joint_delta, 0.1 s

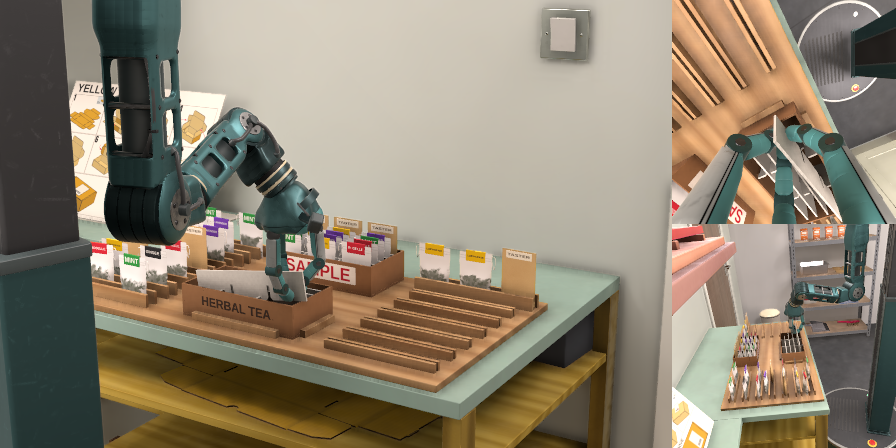R joints -31 -8 114 -40 -92 -114, 345 72 80, 1 -3 -100, -74 67 -3, 0, tips 0 -6 152, 9 5 153, -6 4 152. Torso joints 758. Base. Camera -599 -1185 614, 61 75 -27, 77 -64 -1

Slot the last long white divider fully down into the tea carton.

R505498506518503502507t500515491i479488486m517490487 B500500500
